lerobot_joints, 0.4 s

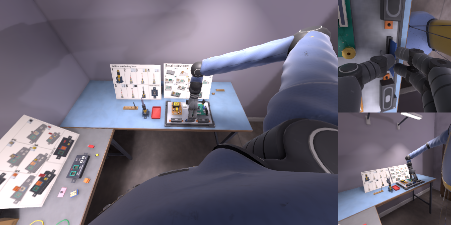R joints 93 62 -118 119 -70 10 -13, 492 -357 848, -33 17 -93, -86 35 37, 0, tips 0 -10 176, 15 9 177, -15 9 177. Torso joints 764. Base. Head -22 54. Camera 123 -36 1570, 54 -22 -81, -37 -93 0
{"j1.pos": 92.6, "j2.pos": 62.1, "j3.pos": -118.4, "j4.pos": 118.9, "j5.pos": -69.5, "j6.pos": 9.9, "j7.pos": -13.2, "grip.pos": 0, "thumb_x.pos": 0.0, "thumb_y.pos": -10.4, "thumb_z.pos": 175.7, "index_x.pos": 15.2, "index_y.pos": 9.3, "index_z.pos": 176.7, "middle_x.pos": -15.2, "middle_y.pos": 8.9, "middle_z.pos": 176.9, "t1.pos": 764.3, "forward.pos": 0.0, "left.pos": 0.0, "turn_left.pos": 0.0, "pan.pos": -22.0, "tilt.pos": 54.1}

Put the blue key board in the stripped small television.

{"j1.pos": 91.5, "j2.pos": 61.9, "j3.pos": -118.5, "j4.pos": 118.3, "j5.pos": -68.8, "j6.pos": 9.2, "j7.pos": -13.6, "grip.pos": 0, "thumb_x.pos": 0.0, "thumb_y.pos": 15.0, "thumb_z.pos": 161.1, "index_x.pos": 15.2, "index_y.pos": -9.3, "index_z.pos": 167.7, "middle_x.pos": -15.2, "middle_y.pos": -10.2, "middle_z.pos": 167.9, "t1.pos": 764.3, "forward.pos": 0.0, "left.pos": 0.0, "turn_left.pos": 0.0, "pan.pos": -22.0, "tilt.pos": 54.1}
